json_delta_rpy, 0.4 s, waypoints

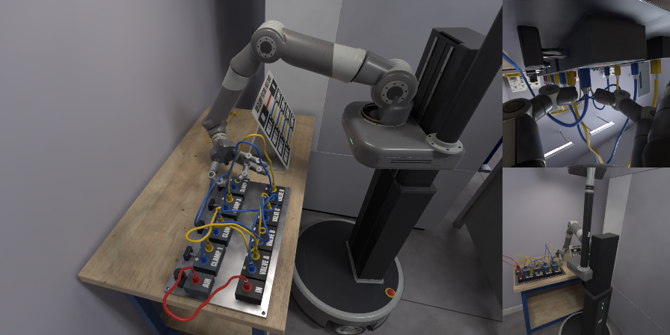R 547 104 81, -36 87 -35, -93 -31 18, 22, tips 0 -24 158, 30 122 160, 0 21 160, -30 124 157. Base. Camera 430 793 747, 6 -76 -65, -100 -6 -2

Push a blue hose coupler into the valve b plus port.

{"arm": {"position": {"x": 42.4, "y": -53.3, "z": 48.1}, "rotation": {"roll": -18.2, "pitch": -7.0, "yaw": 4.5}, "thumb": {"thumb_x": 0.0, "thumb_y": 0.3, "thumb_z": 0.1}, "index": {"index_x": 0.0, "index_y": 4.2, "index_z": -4.2}, "middle": {"middle_x": 0.0, "middle_y": 0.4, "middle_z": -0.2}, "ring": {"ring_x": 0.0, "ring_y": 0.3, "ring_z": -0.3}}}
